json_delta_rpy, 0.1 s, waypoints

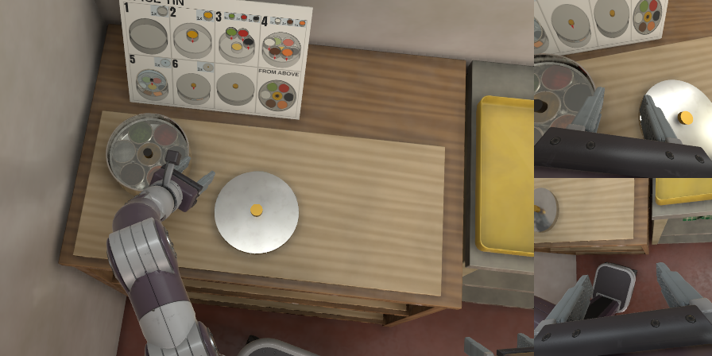R 311 -264 279, 30 31 -90, 41 -90 -18, 94. L 468 393 119, 70 -14 -70, -20 -98 -1, 54. Base. Camera 126 115 1423, 28 9 -96, 35 -94 1

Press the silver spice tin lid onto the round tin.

{"right": {"position": {"x": 0.1, "y": 0.4, "z": 0.1}, "rotation": {"roll": 0.1, "pitch": -0.1, "yaw": 0.0}}, "left": {"position": {"x": -7.5, "y": -65.3, "z": -18.4}, "rotation": {"roll": -0.2, "pitch": -0.1, "yaw": -9.6}}, "base": {"forward": 0.1, "left": 0.0, "turn_left": 0.0}}
